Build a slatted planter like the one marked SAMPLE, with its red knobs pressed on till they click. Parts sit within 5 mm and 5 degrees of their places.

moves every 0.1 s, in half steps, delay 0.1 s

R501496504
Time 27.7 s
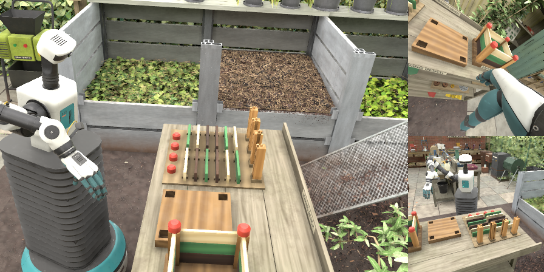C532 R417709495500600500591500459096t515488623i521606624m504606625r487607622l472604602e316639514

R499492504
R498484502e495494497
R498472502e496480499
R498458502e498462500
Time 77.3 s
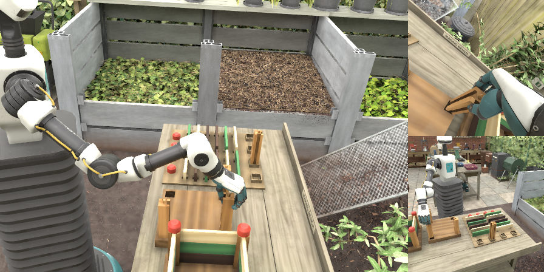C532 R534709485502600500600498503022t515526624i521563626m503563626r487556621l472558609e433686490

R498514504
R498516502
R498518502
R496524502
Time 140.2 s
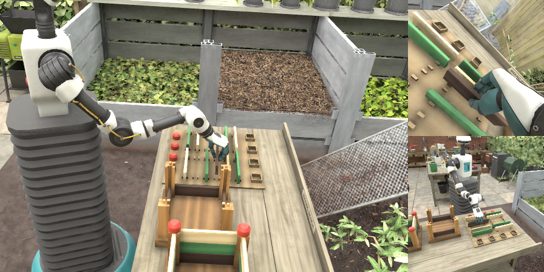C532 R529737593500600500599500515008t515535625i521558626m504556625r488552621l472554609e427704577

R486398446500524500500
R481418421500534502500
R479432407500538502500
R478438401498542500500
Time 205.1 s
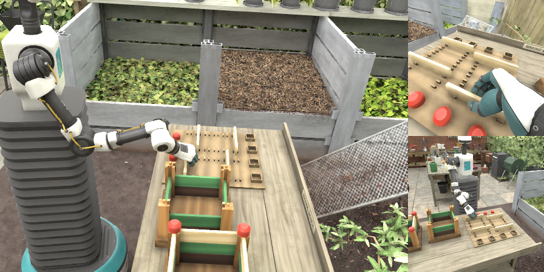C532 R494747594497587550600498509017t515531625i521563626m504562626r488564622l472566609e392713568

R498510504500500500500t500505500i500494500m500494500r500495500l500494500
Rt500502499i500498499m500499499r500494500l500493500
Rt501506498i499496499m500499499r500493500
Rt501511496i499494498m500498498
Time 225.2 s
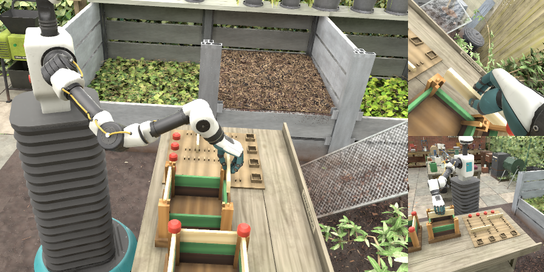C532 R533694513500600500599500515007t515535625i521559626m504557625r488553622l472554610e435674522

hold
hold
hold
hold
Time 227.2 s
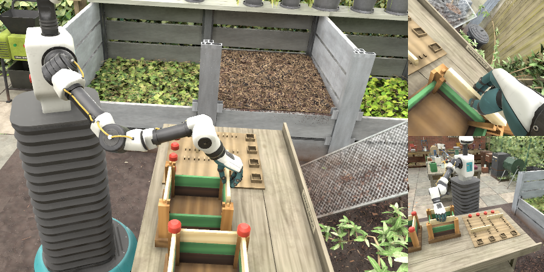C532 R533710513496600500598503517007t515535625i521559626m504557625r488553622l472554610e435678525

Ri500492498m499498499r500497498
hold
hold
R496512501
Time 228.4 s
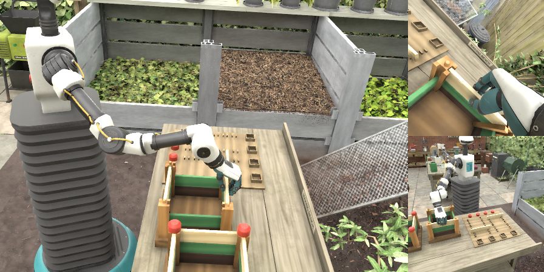C532 R533719513497600500598503517008t515535625i522559626m503557625r487553621l472554610e434681526

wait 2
Rt499507498i500496499m500499500r500499499
Rt501500500i501500500m500500501r499500500
Rt500498500i500502500m500502500r500502500l500502500
Rt500496500i500504500m500504500r500504500l500505500
Rt500491499i499510499m500510499r501509500l499514500
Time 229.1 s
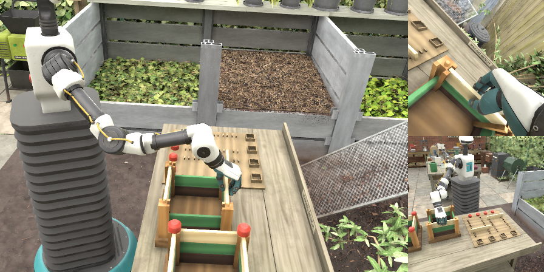C532 R533719513497600499598503517010t516534625i522560626m503557626r487554621l472554610e434681526

Rt500491499m500510499r500513500l500514500
Rt500494500i500505500m501507500
Rt500498500r500506501l501505499
Ri500499500
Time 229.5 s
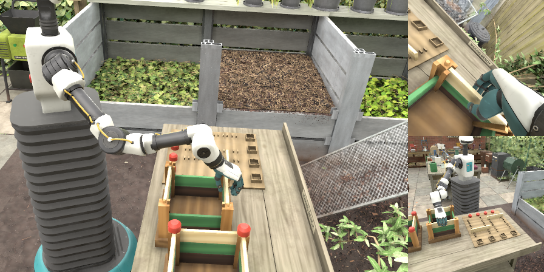C532 R533719513496600499598504517029t515525624i521570625m503568625r488566621l472569610e434681526

Rt500501500
R498478502
R498446502
R498418516
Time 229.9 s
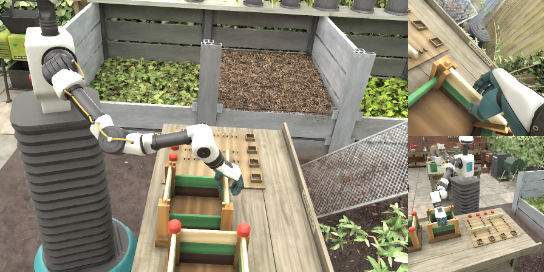C532 R533719513496600500598504517029t515525624i521569626m504569625r488569622l473571609e434681526

R499408540500500498500
R503428573
R506460601
R509488620500502500500
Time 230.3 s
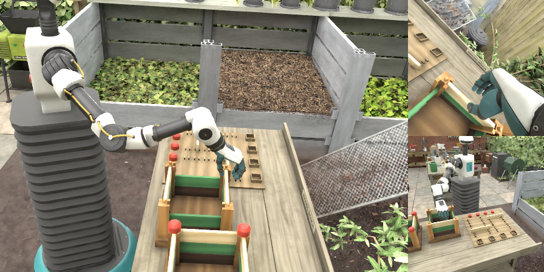C532 R534704519498600500598503517028t515525624i521569625m504569625r488569622l473571609e436679527

R510500626
R511508624
R509516622500500498500
R508526618
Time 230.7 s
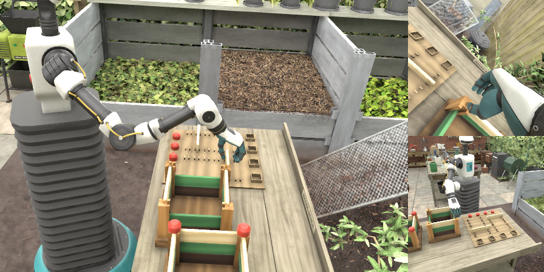C532 R536703543498600499599503516028t515525624i521569626m504569625r488569622l473571609e440686541

R508536616500500498500
R508544612
R509552610500500498500
R507556606
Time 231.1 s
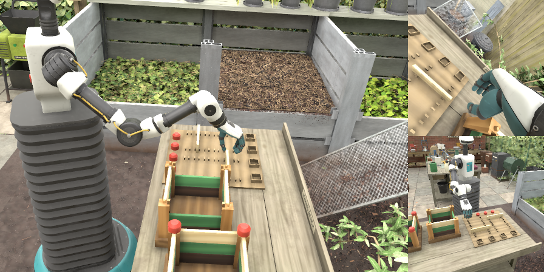C532 R538710566498600500599502516028t515525624i521569626m504569625r488569622l473571609e441692560

R507560606500502498500
R506568597
R506580581
R501588557500500498500
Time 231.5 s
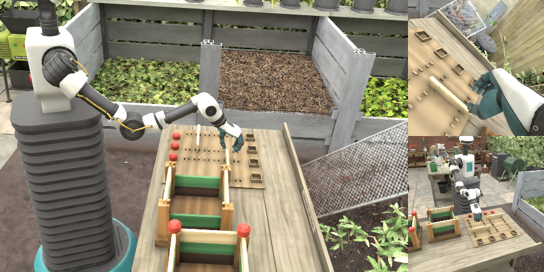C532 R540723586499600500599501515028t515525624i521569626m504569625r488569622l473571609e440695576

R499586528
R497562508
R498530500
hold
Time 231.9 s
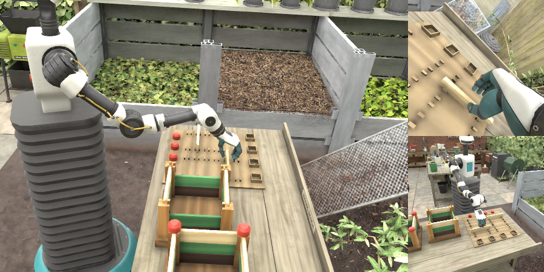C532 R541739593499600500599501515028t515525624i521569626m504569625r488569622l473571609e438697581

hold
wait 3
R496496500
hold
hold
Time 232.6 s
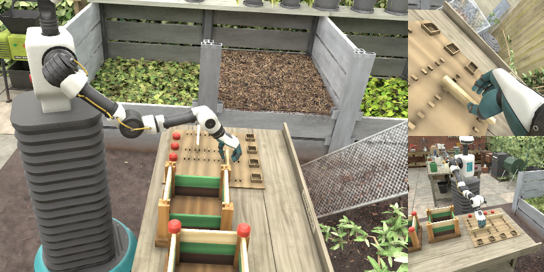C532 R541740593500600500599500515028t515525624i521569626m504569625r488569622l473571609e437697581

hold
R498516500t500505500i500495500m500495500r500494500l500495500
R498536500
R498550502t500505500i500494500m500495500r500494500l500495500
R498544502t500504500i500494500m500495500r500494500l500496500
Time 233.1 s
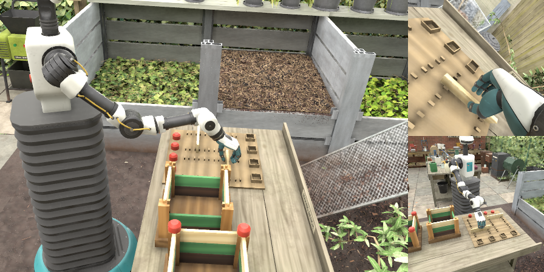C532 R541744593500600500599500515021t515529624i521565626m504565625r488564622l473567609e437697581

R496526501t500504500i500494500m500495500r500494500l500496500
Rt500504500i500494500m500494500r500494499l500496500
Rt499504500m500494500r500494499l500496500
Rt499499500i500499500m500494500r500495500l500496500
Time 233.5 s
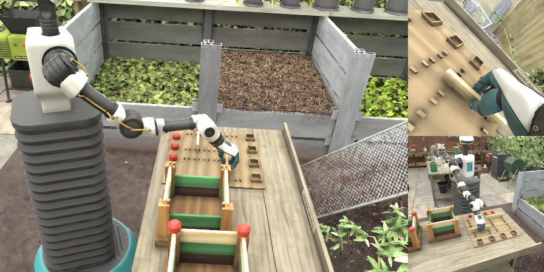C532 R541750593500600500599500515011t516533625i521559626m504559626r488557622l473562609e437697581

R498498502i500500499m500494500r500496500l500496500
Rt500506498i500495498m500499499r500497500l500493500
Rt501513497i500493498
Rt501517495i499491498m500499498l500496500
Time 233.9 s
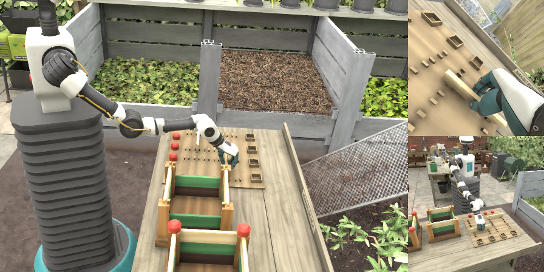C532 R541750593500600500599500515010t515531625i521558625m504554626r488551622l472556609e437697581

Rm500497498r500498499
Ri499491497r500497498
Rt501514496
R496492500
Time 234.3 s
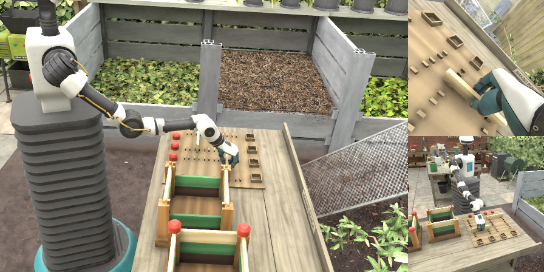C532 R541750593500600500599500515008t515534624i521558626m504556625r487552622l472552609e437697581

R496466500
R496434498
R488406486500508500500
R473398470500516500500
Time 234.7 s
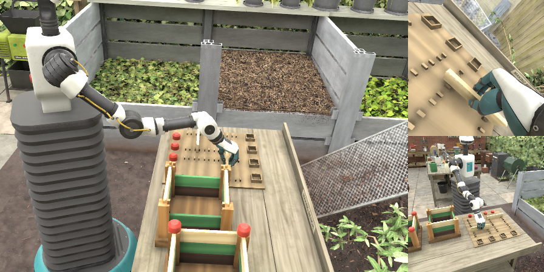C532 R541745593500600500599500515008t515534625i521558626m504555625r487552621l472552609e437697581

R456406448500526500500
R446418433500532500500
R439426422500536500500
R439428424500536502500
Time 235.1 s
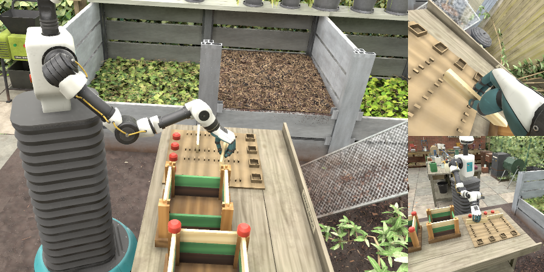C532 R534728584500600500600500500008t515534625i521558626m504555625r487551621l472552609e433702575

R439428424500538502500
R439428424500538502500
R439430422500538500500
R441430422498538500500
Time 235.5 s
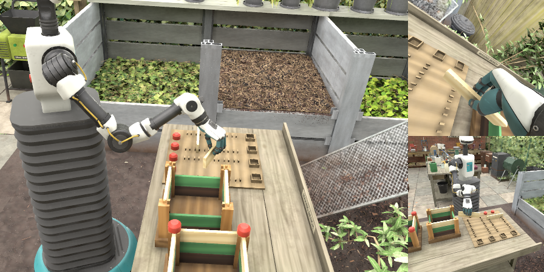C532 R522715568500600501597500476008t515534625i521558626m504555625r487551621l472552609e429705565

R444434416498540502500
R448438413500540502500
R455446408500540502500t500514495i500490496m500498499r501498499
R463452405500542500500
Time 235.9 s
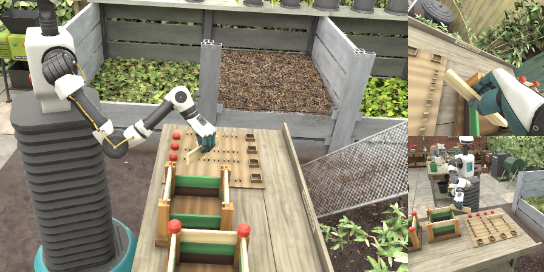C532 R512703552500600500588500452008t515534625i521558626m504555625r487551621l472552609e428703551

R474464404500542500500
R480472403500542500500
R488480400500540502500
R495488397500540502500
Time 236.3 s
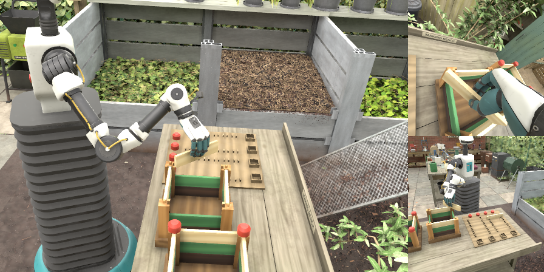C532 R506696533500600500571500429008t515534624i521557626m504555625r488552621l472552609e426695533

R499492395498540500500
R501494395498540500500
R501496397498540500500
R503496396500540500500
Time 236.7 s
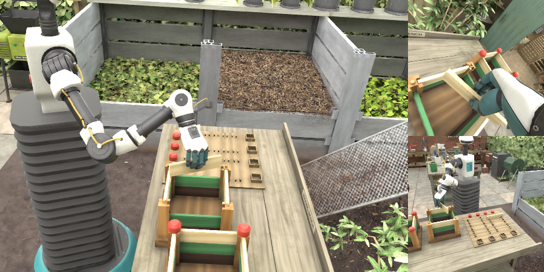C532 R506695512500600500549500413008t515534624i521557626m504555625r488552621l472552609e425686520

R503496396498542500500
R502500402498540500500
R501520426498530500500
R499538456498518500500
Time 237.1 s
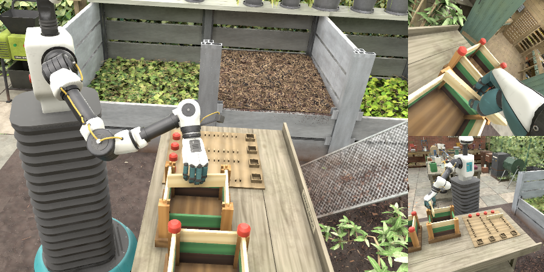C532 R507695492500600500523500403008t515534624i521557626m504555625r488552621l472552609e427680518

R498534484
hold
hold
hold
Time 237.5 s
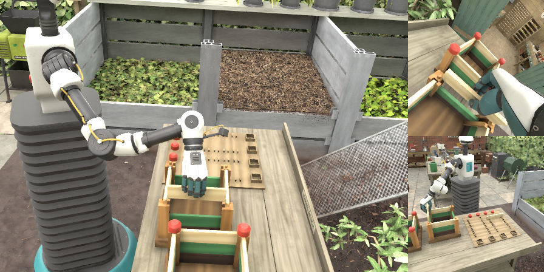C532 R507701485500600500515500401008t515534624i521557626m504555625r488552621l472552609e427680518

hold
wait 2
R498496504
hold
hold
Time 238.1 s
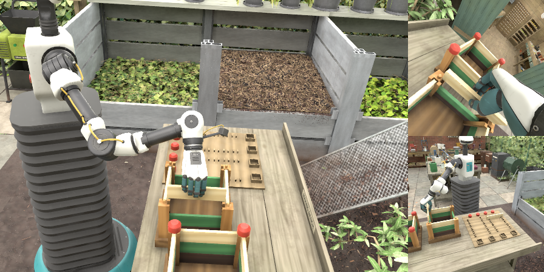C532 R507701486500600500515500401008t515534624i521557626m504555625r488552621l472552609e427680518

hold
R498500498506500497500
R499504494511500495500
R497510494510500497500
R496514500
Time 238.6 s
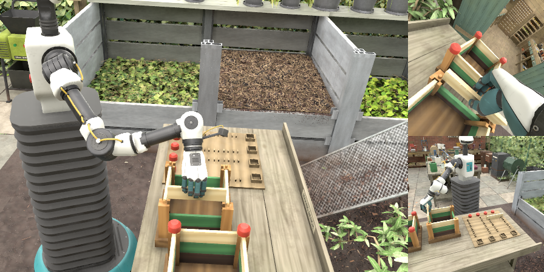C532 R508702485501600503515503401008t515534624i521557626m504555625r488552621l472552609e426679516

R498514502
R498514504
R498516502
R498518502
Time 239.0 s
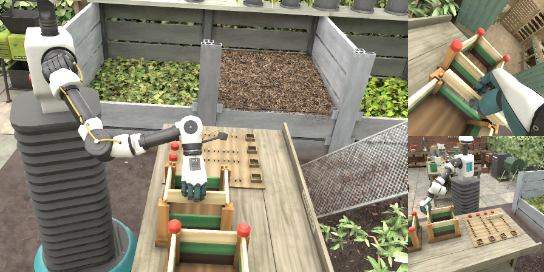C532 R508705485501600505515505401008t515534624i521557626m504555625r488552621l472552609e425680516

R498518502
R498516504
Rt500514496i499489496m500499500r500498499
R498502502
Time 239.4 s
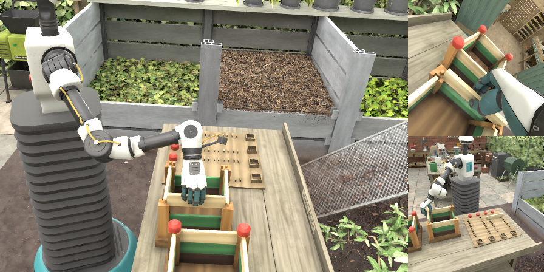C532 R508709485501600505515505401008t515534624i521557626m504555625r488552621l472552609e424681516

hold
hold
hold
R498512502
R498530502
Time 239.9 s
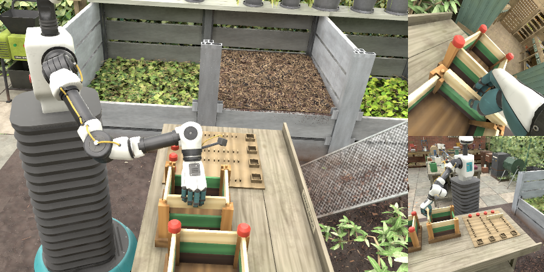C532 R508710485501600505515505401008t515534625i521557626m504556626r487552621l472552609e424682516

R498536502
R498530502
R498522504
R498518504
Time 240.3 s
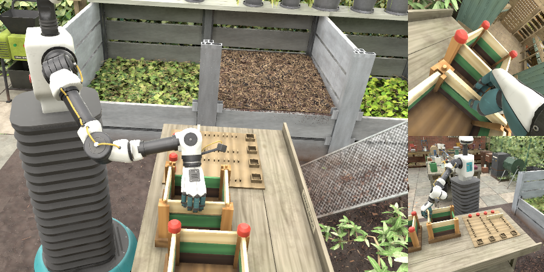C532 R508716485501600505515505401008t515534625i521557626m504556626r487552621l472552609e423684518

R498508502
hold
hold
Rt500507498i499494498r500499500
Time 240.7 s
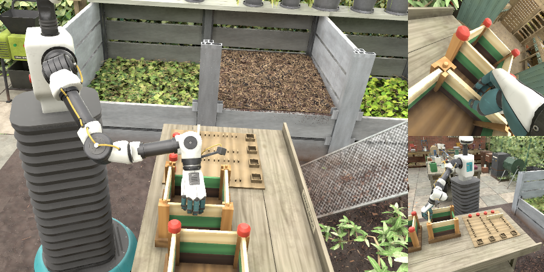C532 R508719485501600505515505401008t515534625i521557626m504556626r487552621l472552609e423685518

Rt499500500i500499500m500499500r500499500
Rt500498500i500502500m500502500r500502500l500502500
Rt500496500i500504500m500505500r500505500l500505500
Rt500491500i500511500m500513500r500512500l500515500
Ri500510500r501509499l500514500
Rt500496500r500510500l500509500
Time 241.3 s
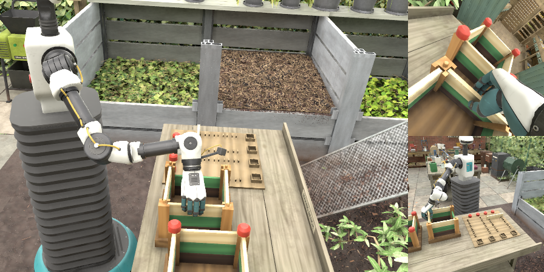C532 R508719485501600505515505401019t515528625i521562626m504562626r487558621l472559609e423685518

Ri500502500r500507500l500506500
Rt500501500
Ri500499500
R498478502
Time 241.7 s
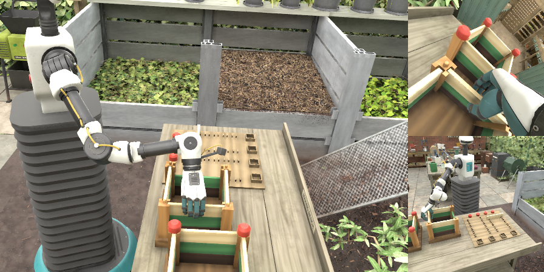C532 R508719485501600505515505401030t515524625i521569626m504569626r487568621l472570609e423685518

R498446502
R502418514498496500500
R507410539500488500500
R514428568500476500500
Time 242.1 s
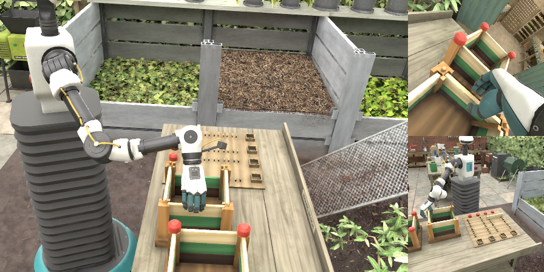C532 R508711485501600505516505401029t515525625i521568626m504569626r487569621l472571609e424682517

R523458592498464500500
R527488608498458500500
R530498613498458500500
R529498610498458500500
